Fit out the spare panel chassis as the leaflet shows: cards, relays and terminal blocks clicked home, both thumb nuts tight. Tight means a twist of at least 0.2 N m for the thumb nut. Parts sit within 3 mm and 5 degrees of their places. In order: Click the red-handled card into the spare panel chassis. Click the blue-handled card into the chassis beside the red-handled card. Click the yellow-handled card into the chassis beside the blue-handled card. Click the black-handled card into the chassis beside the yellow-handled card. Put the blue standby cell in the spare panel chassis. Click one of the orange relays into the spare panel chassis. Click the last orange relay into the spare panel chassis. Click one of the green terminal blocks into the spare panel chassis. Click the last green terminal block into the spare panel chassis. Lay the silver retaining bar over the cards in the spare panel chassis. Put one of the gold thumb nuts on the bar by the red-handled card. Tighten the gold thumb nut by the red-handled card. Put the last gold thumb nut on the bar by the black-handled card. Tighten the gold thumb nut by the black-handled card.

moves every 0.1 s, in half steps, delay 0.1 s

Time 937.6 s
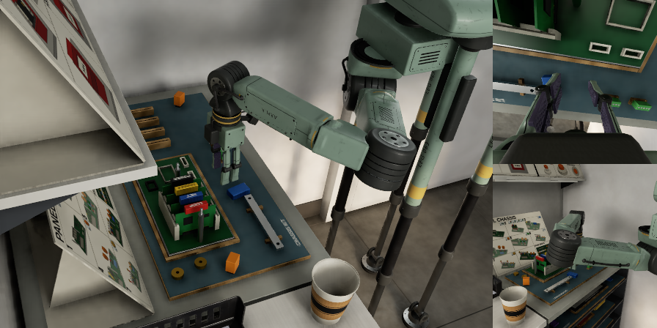C540 R503717505500600500446500584047e578661454

R516504488500504500500
R510504492
hold
R500500500
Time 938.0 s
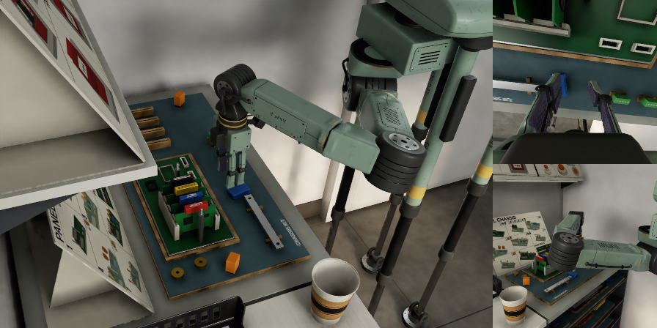C540 R506717502500600500448500585047e582662453

hold
hold
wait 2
R508498494500492500500
R513494489500480500522
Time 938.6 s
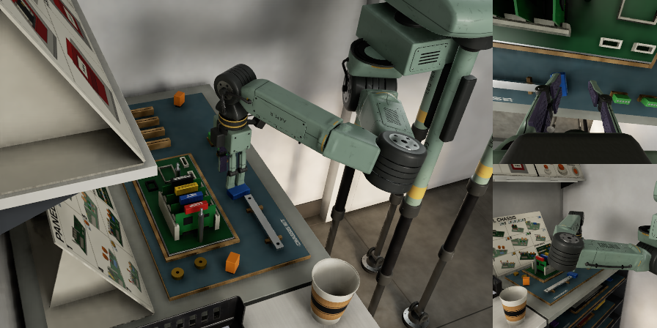C540 R506717502500600500447500585047e582662453

R513494489500460500500
R508498494500444500500
R505502495500434500500
R505502495500430500500
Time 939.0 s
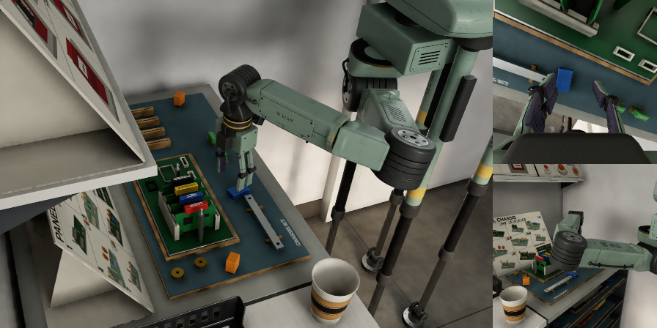C540 R509716500500600500423500564067e586660454

R505502495500432500500
R508502494500430500500
R508502494500430500500
R508502494500432500500
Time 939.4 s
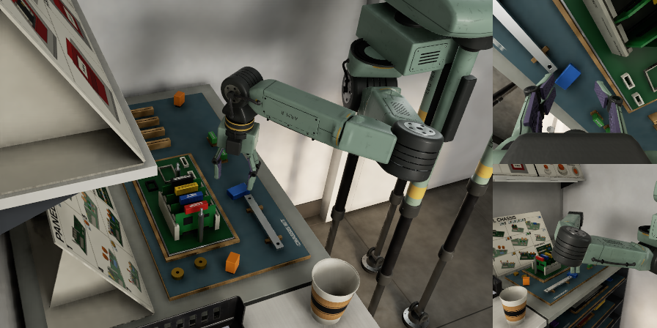C540 R510717499500600500402500518069e589655455

R508502494500430500500
R508502494500432500500
R508502494500440500500
R505502495500448500500
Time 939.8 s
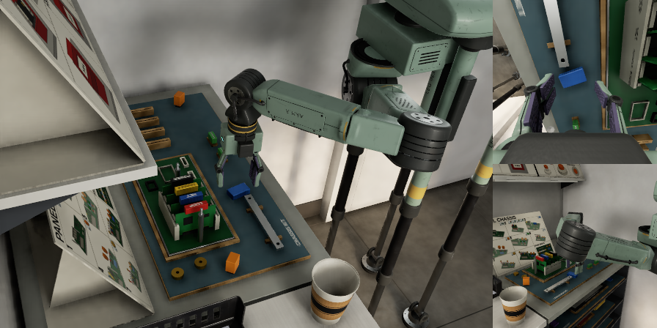C540 R512717498500600500405500469069e591651456

R505502497500462500500
R503502497500476500500
R502502499500484500500
R502500499500488500500
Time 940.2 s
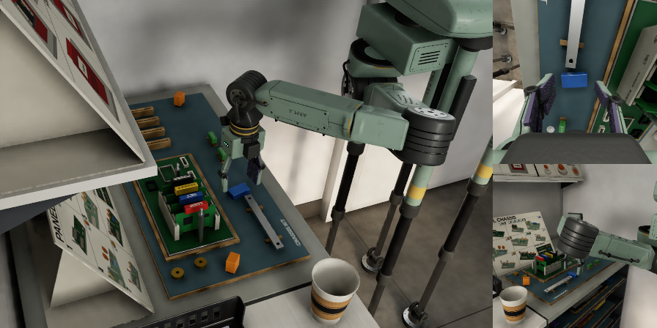C540 R513718497500600500416500446069e593648457

hold
R500500500500498500500
hold
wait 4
R501510498
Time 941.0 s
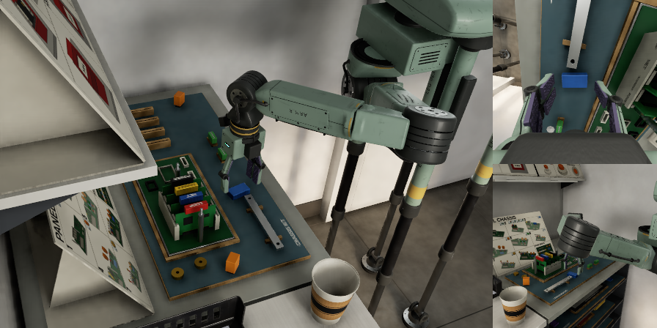C540 R513718497500600500418500442069e593647457

R501520498
R500524500
R500520500
R502512501
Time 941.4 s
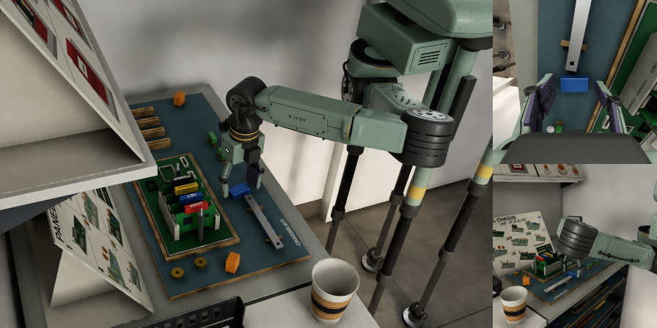C540 R513722497500600500418500442069e593649457

hold
R500500500
R498500499502498501460
R498500499502498501460
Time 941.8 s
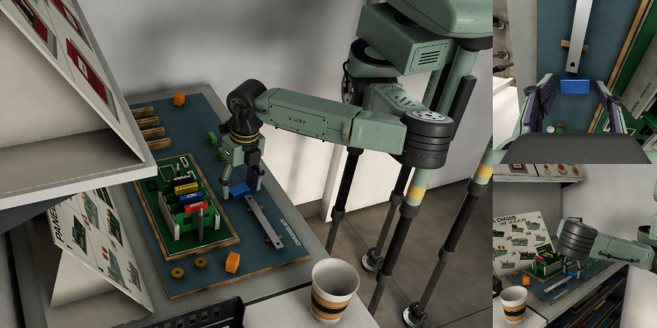C540 R513723497500600500419500442069e593650456

R500500500500500500460
R502500501500500500460
R500500500500500500460
R500500500500500500460
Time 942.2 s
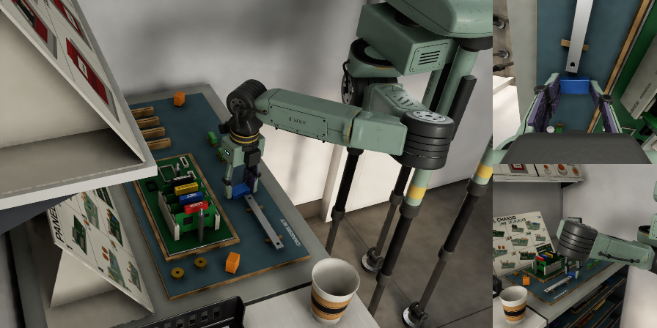C540 R513723497500600501419500442050e593650456

R500500500500500500490
R500500500500500500490
R500500500500500500490
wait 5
R500492500
R498480501
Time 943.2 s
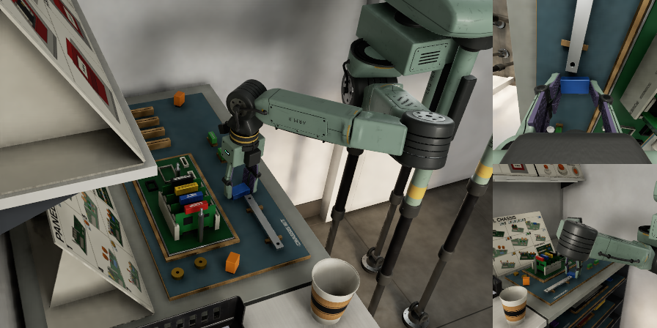C540 R513723497500600500419500442049e593650456

R484458504
R469442506500496500500e469502498
R456444509500474500500e454498500
R449460511500450500500e444498501
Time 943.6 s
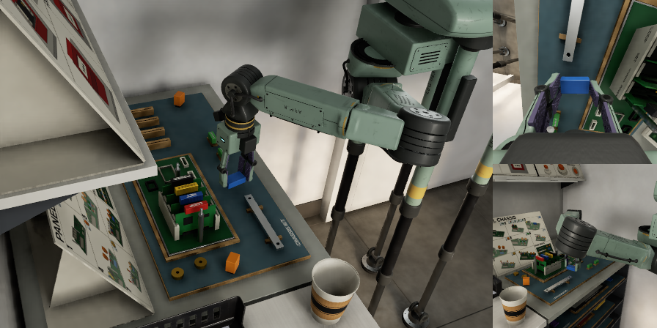C540 R509713498500600501421500439049e591648457

R443468513500434500500e434496505
R438472514500428500500e433492509
R430474514500424500500e427500509
R427478516500424500500e426498513
